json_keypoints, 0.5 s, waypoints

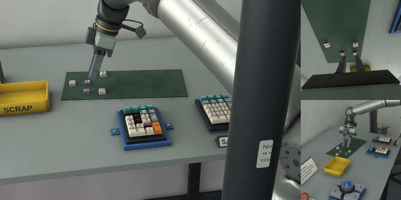R 716 269 62, 1 33 -94, -100 3 0, 26. Camera -424 318 647, 84 -15 -51, -18 -98 0
{"arm": {"points": [714.8, 230.1, 175.7, 738.6, 268.6, 62.2, 692.7, 270.2, 62.4]}}

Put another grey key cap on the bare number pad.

{"arm": {"points": [748.4, 236.3, 149.2, 773.2, 283.1, 39.1, 727.2, 284.4, 39.0]}}
